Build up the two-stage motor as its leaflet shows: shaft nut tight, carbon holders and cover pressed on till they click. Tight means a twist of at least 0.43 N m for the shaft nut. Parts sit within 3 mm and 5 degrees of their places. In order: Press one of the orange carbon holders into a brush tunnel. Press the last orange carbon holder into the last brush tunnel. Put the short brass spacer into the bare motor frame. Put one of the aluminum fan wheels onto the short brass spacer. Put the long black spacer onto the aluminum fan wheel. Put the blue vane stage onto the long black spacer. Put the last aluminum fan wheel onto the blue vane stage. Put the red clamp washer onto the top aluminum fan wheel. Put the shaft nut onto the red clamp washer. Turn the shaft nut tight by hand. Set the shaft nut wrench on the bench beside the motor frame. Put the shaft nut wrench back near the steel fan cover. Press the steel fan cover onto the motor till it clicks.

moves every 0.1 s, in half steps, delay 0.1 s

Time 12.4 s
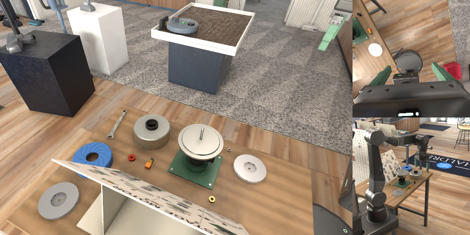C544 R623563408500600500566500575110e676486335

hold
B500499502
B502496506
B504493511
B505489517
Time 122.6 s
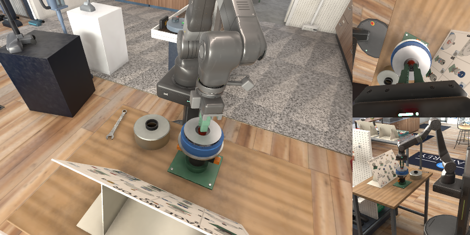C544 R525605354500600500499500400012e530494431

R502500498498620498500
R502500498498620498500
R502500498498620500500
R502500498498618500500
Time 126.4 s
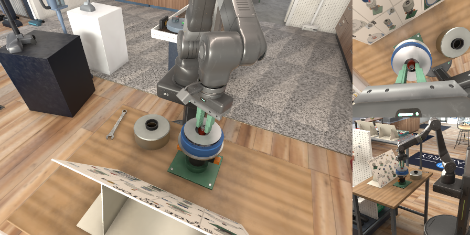C544 R526605354500600500424500564021e530494431

R498498502500384500500
R498498502500384500500
R500500502500384500500
R500498502500382500500
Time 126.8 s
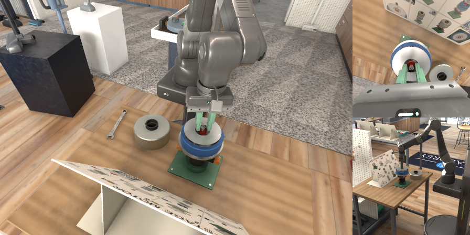C544 R525605354500600500401500483021e530494431

R500498502500382500500
R500498502500384500500
R500500502500384502500
R500500502500382502500
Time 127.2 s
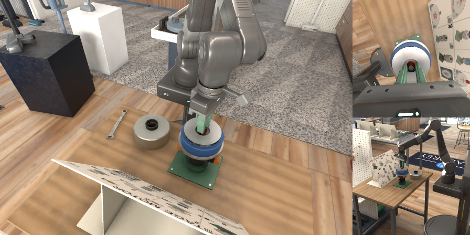C544 R525605354500600500449500414021e530494431

R500498502500382500500
R498498502500384500500
R498498502500388500479
R500498502500408500500
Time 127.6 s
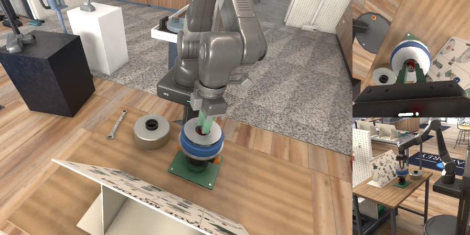C544 R525605354500600500534500406021e530494431

R500500502500436500500
R500500502500488500500
R500500500500538500500
R500500500498580500500
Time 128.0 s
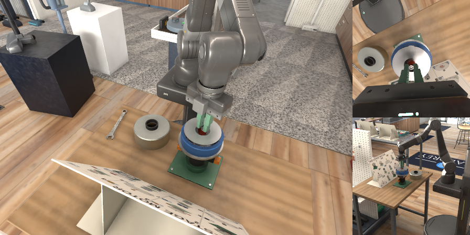C544 R525605354500600500571500430012e530494430

R500500500498606500500
R502500500500616500500
R502500500500618500500
R502500500498618500500
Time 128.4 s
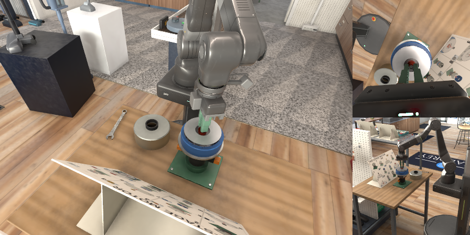C544 R525605354500600500509500400012e530494431

R502500500498618500500
R500500500498618500500
R500500500498618500500
R500500498498620500500
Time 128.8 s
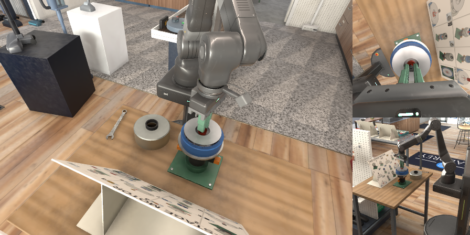C544 R525605354499600500430500429012e530494431

R502500498498620500500
R502500498498618500500
R500500498498618500500
R500500498498618500500
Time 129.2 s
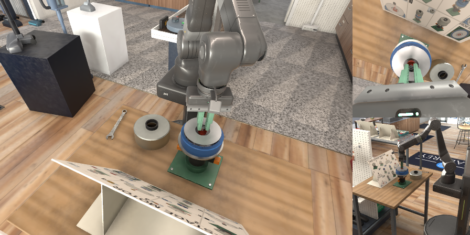C544 R525605354499600500400499508012e530494430

R500500498498618500500
R500500498498618500500
R500500498498618500500
R500500498498618500500
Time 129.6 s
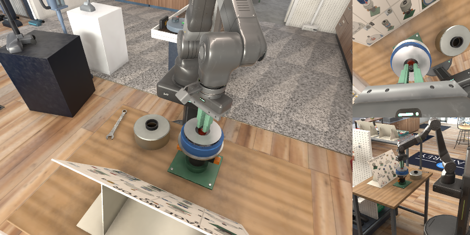C544 R525605354500600501442499582012e530494430

R500500500498618500500
R500500500498618502500
R500500500498618502500
R500500500498618500500
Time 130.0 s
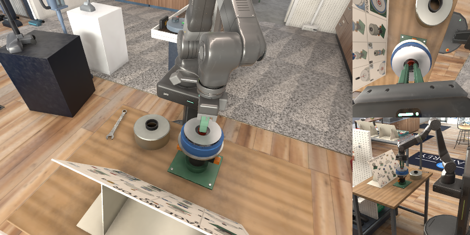C544 R525605354500600500515500599012e530494430

R500500500498614500510
R500500500498592500509
R500500500498566500500
R500500500498536500500
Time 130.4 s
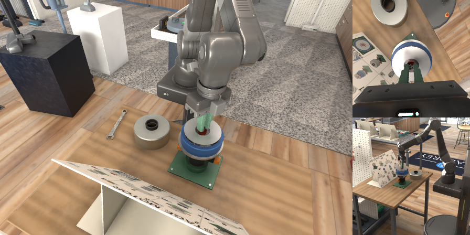C544 R525605354500600500584500555012e530494430

R500498502500512500500
R500498502500502500500
hold
hold
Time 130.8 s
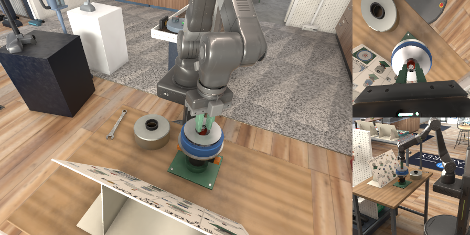C544 R525606354500600500594500534021e530494430

hold
R500498502500476500500
R500498502500448500500
R500498502500418500500
R498500502500396500500
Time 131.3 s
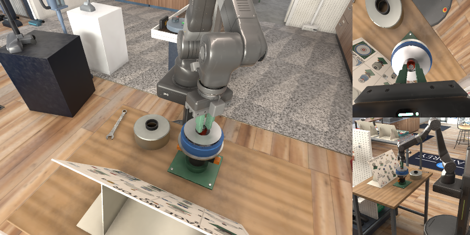C544 R526605354500600500586500551021e530494430

R498500502500386500500
R500498502500382500500
R500498502500382500500
R500498502500384500500
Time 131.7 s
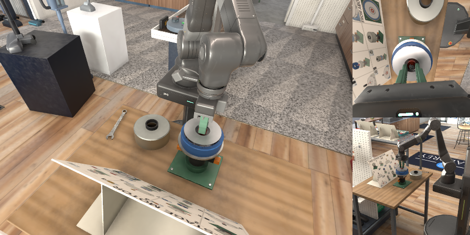C544 R525606354500600500522500598021e530494430

R500500502500384500500
R500500502500382500500
R498498504500382500500
R498498502500384500500
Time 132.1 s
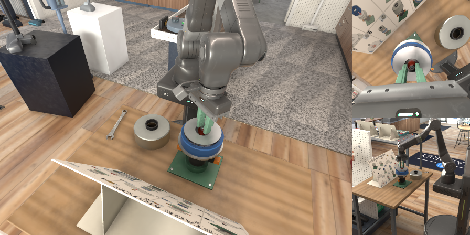C544 R526606354500600500439500579021e530494430

R500498502500384500500
R500500502500384500500
R500498502500382502500
R500498502500382502500
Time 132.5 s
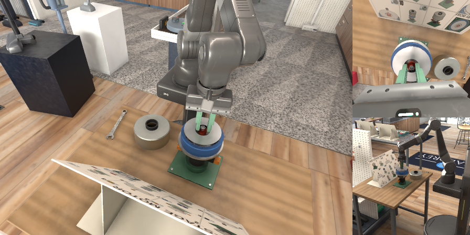C544 R525606354500600500400500505021e530494430

R500498502500384500500
R498500502500384500500
R498500502500384500500
R500498502500382500500
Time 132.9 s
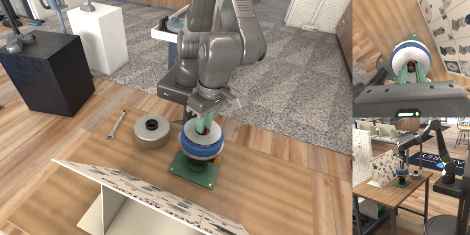C544 R525606354500600500432500427021e530494430

R500498502500382500500
R500498502500384502500
R500498502500384502500
R500498504500386500479
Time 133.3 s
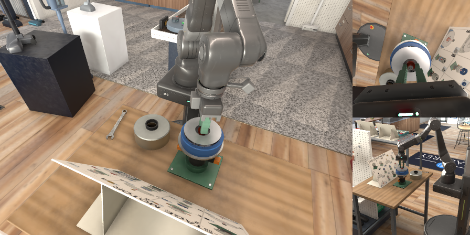C544 R525605354500600500513500401021e530494430

R498500504500406500500
R498500502500438500500
R500500498500488500500
R500498500500538500500
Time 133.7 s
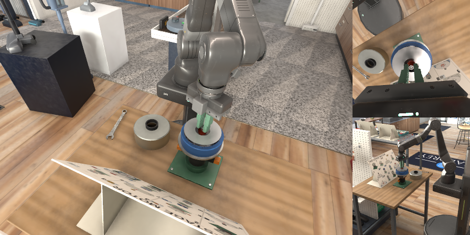C544 R525606354500600500572500431012e530494430

R500498500498580500500
R500500500498606500500
R500500500500618500500
R502500500500618500500
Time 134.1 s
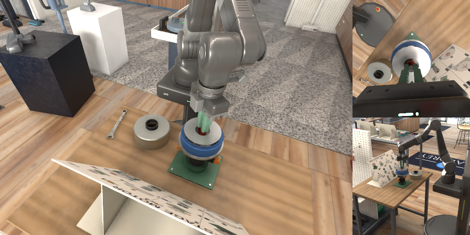C544 R525606354500600500531500405012e530494431

R502500500498618500500
R502500500498618500500
R500500500498620500500
R500500500498620500500
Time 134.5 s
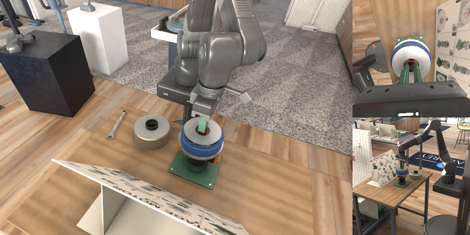C544 R525606354499600500447500415012e530494430

R500500500498618500500
R500500498498618500500
R502500498498618500500
R500500498498618500500
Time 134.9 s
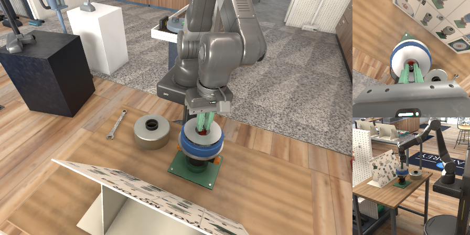C544 R525606354500600500401500486012e530494430

R500500498498618500500
R500500498498620500500
R500500498498620500500
R500500500498618500500
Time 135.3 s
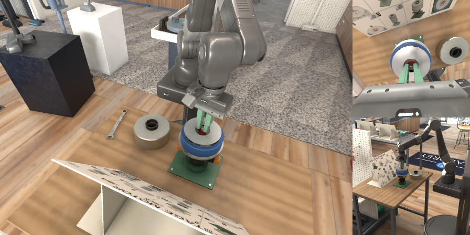C544 R525606354500600500426500567012e530494430

R500500500498618500500
R500500500498618500500
R500500500498618500500
R500500500500618500500
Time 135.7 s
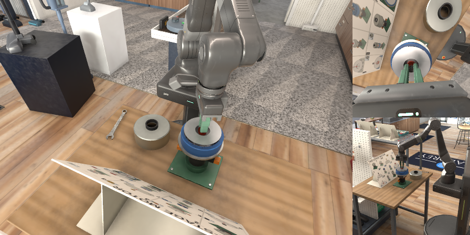C544 R525606354500600500493500600012e530494430

R500500500500616500500
R500500500498612500510
R500500500498592500509
R500500500500568500500
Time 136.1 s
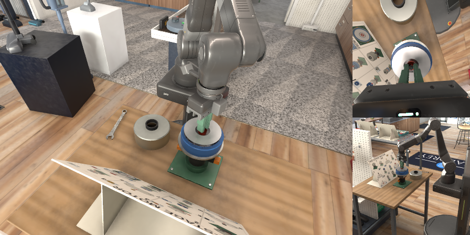C544 R525606354500600500572500570012e530494430

R500500500500538500500
hold
R500498502
hold
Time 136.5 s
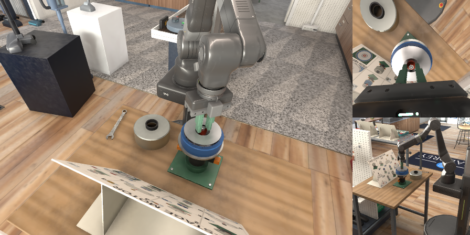C544 R525606354500600500594500534021e530494430

hold
hold
R500498502500476500500
R500498502500448500500
R500498502500418500500
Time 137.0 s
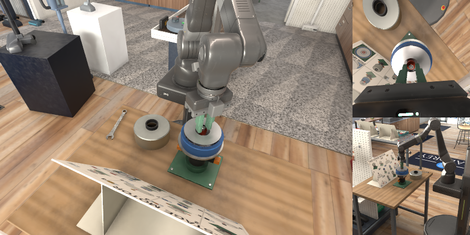C544 R526606354500600500589500546021e530494430

R498500502500396500500
R498500502500384500500
R500498502500382500500
R500498504500384500500
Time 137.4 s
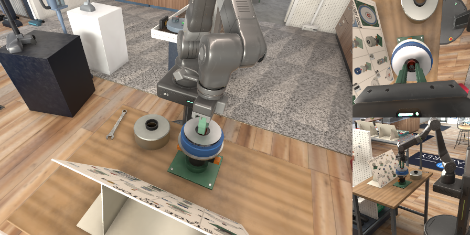C544 R525606354500600500532500595021e530494430

R500498504500384500500
R500500502500382500500
R500500502500382500500
R498498502500384500500
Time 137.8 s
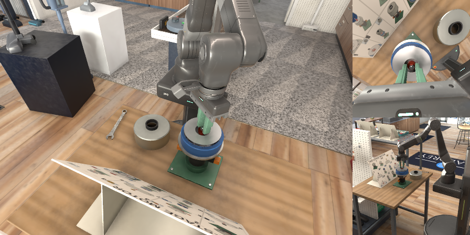C544 R526606354500600500448500585021e530494430

R498498502500384500500
R500498502500384500500
R500500502500384500500
R500498502500382500500
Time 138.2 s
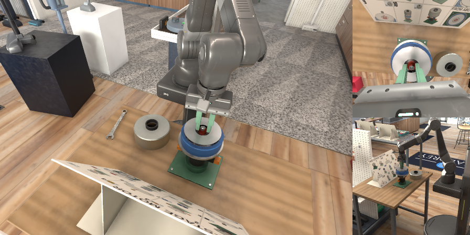C544 R525606354500600500401500515021e530494430

R500498502500382500500
R500498502500384500500
R498500502500384500500
R498500502500382500500
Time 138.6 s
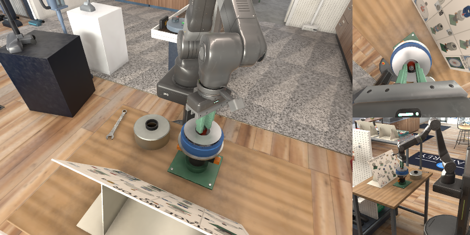C544 R526606354500600500425500434021e530494430

R500498502500382500500
R500498502500384502500
R500498502500384502500
R500498502500382500500
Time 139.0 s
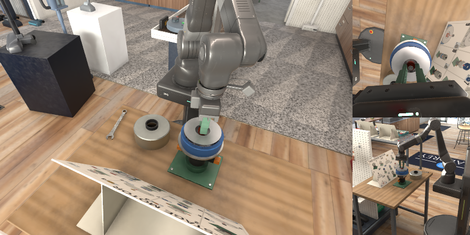C544 R525606354499600500502500400021e530494430

R500498502500386500479
R498500502500408500500
R500500502500438500500
R500498502500488500500
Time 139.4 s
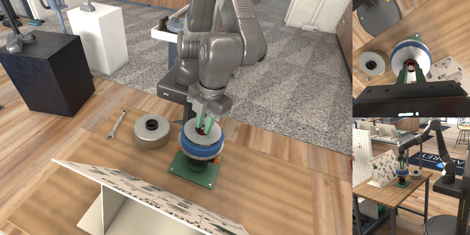C544 R525606354499600500570501428014e530494430

R502498500500538500500
R502498500498580500500
R502498500498606500500
R502498500498616500500
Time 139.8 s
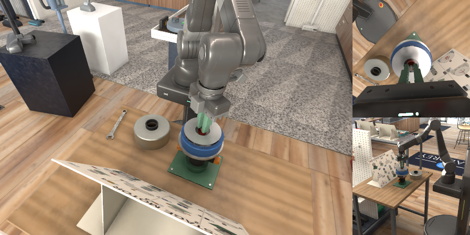C544 R525606354499600500550500414012e530494430

R502498500498620498500
R502498500498620498500
R502498500498620500500
R502498498498620500500
